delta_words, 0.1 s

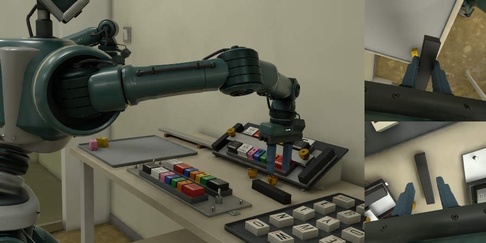R 266 344 1149, -1 100 0, -87 -1 -49, 40. L -255 204 1563, -2 100 0, -76 -1 -65, 23. Base. Camera 435, 1 19 98, 100 -3 0

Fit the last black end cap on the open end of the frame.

R right 3 down 14 away 3 cw 1 L right 0 close 10 B500500500
